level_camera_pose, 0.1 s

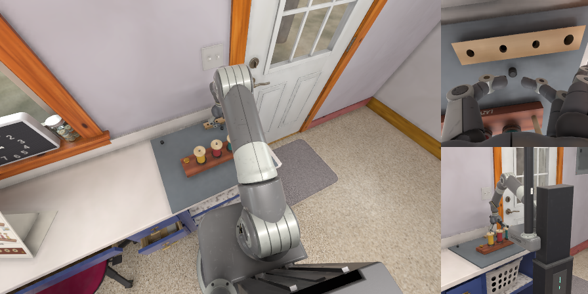R 12 832 743, 6 100 2, 96 -6 27, 25, tips 0 -25 157, 30 123 158, 0 23 160, -30 124 157. Base. Head -15 56. Camera 1662, 0 82 57, 100 0 0
R503708436506600502596494527025t500500500i500500500m500500500r500500500 B500500500 E500500

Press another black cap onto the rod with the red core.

R503709435506600502596494527024i500502498 E501500
